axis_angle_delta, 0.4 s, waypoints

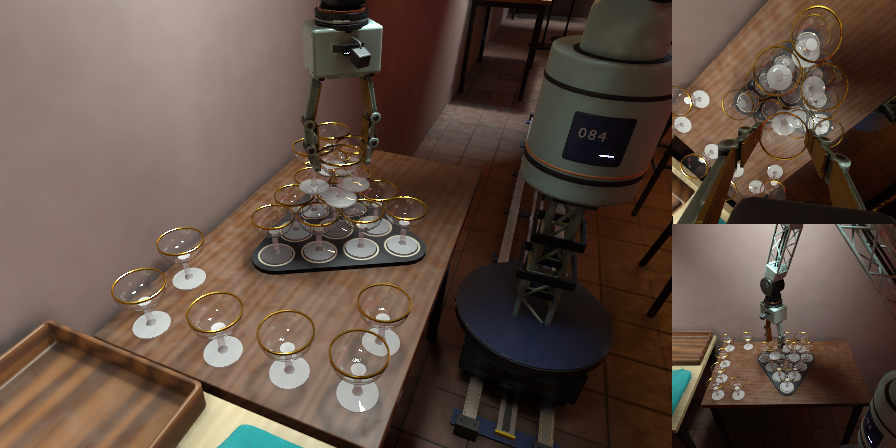R 516 -478 246, 0 0 -100, -64 77 0, 87. Base. Camera 1268 -163 647, -75 -33 -57, -40 92 0

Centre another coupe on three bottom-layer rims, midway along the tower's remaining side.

position: -1.8 -1.0 -1.9; rotation: -0.13 -0.94 -0.32 0.1; gripper: 7.8
base: 0.0 0.0 0.0
